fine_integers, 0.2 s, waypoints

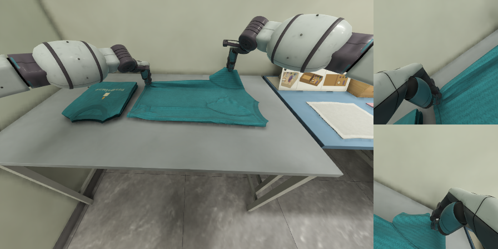R 1017 -221 934, 24 0 -97, 96 -11 24, 0, tips 21 48 154, 32 63 155, 6 60 154. L 989 274 849, 26 0 -97, -97 5 -26, 0, tips 20 -50 154, 31 -60 154, 6 -64 155. Base. Head 2 46. Camera 260 3 1222, 70 3 -72, 4 -100 0
101664,-22112,93399,22037,19829,2750,0,2131,4766,15371,3218,6330,15518,601,6009,15399,98892,27417,84950,-20291,21316,-2649,0,2041,-4999,15411,3134,-6000,15416,591,-6449,15497,0,0,0,390,8003

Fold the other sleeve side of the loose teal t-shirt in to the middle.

101647,-22194,93491,22042,19832,2746,0,2311,6944,14544,2916,4744,14847,598,5482,15079,98790,27415,85049,-20301,21317,-2628,0,2303,-7287,14568,2913,-4749,14890,664,-5664,15157,-18,-3,1,398,8001
